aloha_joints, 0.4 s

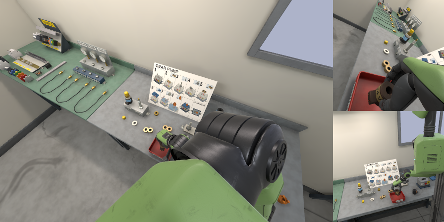R joints -38 7 133 -58 10, 273 -182 975, 0 0 -100, 100 -6 0, 36, tips 15 21 124, 24 72 125, 6 73 125, -10 43 55. Torso joints 917. Head -43 58. Camera 102 -48 1658, 39 -36 -84, -68 -73 0
[-0.672, 0.128, 2.324, -1.014, 0.169, 0.37, 0.015, 0.021, 0.124, 0.024, 0.072, 0.125, 0.006, 0.073, 0.125, -0.010, 0.043, 0.055, 0.917, -0.750, 1.006]

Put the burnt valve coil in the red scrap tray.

[-0.669, 0.080, 2.218, -0.909, 0.109, 0.22, 0.017, 0.046, 0.117, 0.022, 0.059, 0.122, 0.006, 0.060, 0.121, -0.010, 0.042, 0.056, 0.917, -0.748, 1.006]
